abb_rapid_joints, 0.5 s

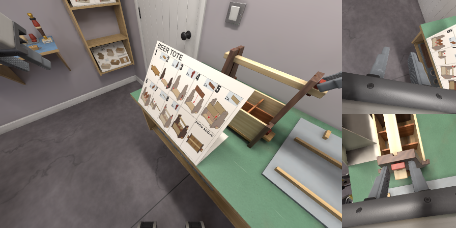R joints 85 99 -65 114 -68 76 -22, 380 -388 274, 44 36 -82, 62 -78 0, 36. L joints 118 80 -84 134 -98 93 62, 391 312 317, 61 11 -78, 18 -98 0, 36. Torso joints 466. Base. Head 0 49. Camera 118 0 457, 66 0 -75, 0 -100 0
T_ROB_R: MoveAbsJ [85.2,99.2,-64.6,113.7,-67.6,76.3,-21.9], vmax, fine, tool0;
T_ROB_R: g_MoveTo 35.7;
T_ROB_L: MoveAbsJ [118.2,79.8,-84.5,134.3,-97.7,93.5,62.4], vmax, fine, tool0;
T_ROB_L: g_MoveTo 35.8;
Set_torso [466.5];
Set_base [0.0,0.0,0.0];
Set_head [0.0,48.8];

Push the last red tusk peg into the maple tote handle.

T_ROB_R: MoveAbsJ [90.7,102.4,-61.1,115.3,-63.7,84.1,-20.2], vmax, fine, tool0;
T_ROB_R: g_MoveTo 57.6;
T_ROB_L: MoveAbsJ [118.3,79.8,-84.4,134.3,-97.6,93.6,62.4], vmax, fine, tool0;
Set_base [-0.1,-0.2,0.0];
